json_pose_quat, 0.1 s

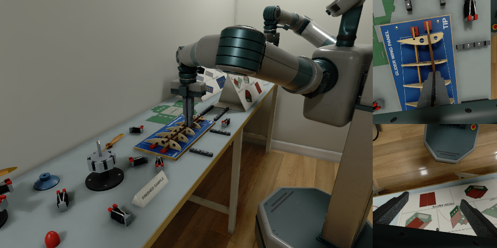R 443 -100 189, 0 0 -100, 0 100 0, 128. L 383 532 52, 0 0 -100, -94 -35 0, 4. Base. Camera -282 1116 433, 69 -60 -40, -66 -75 -2
{"right": {"position": [0.443, -0.100, 0.189], "rotation": [0.002, 0.000, -1.000, 0.001], "gripper": 0.128}, "left": {"position": [0.383, 0.532, 0.052], "rotation": [0.001, -0.821, 0.571, -0.001], "gripper": 0.004}, "base": [0.000, 0.000, 0.000]}

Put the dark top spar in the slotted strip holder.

{"right": {"rotation": [0.002, 0.000, -1.000, 0.000]}, "left": {"position": [0.383, 0.532, 0.059], "gripper": 0.000}}
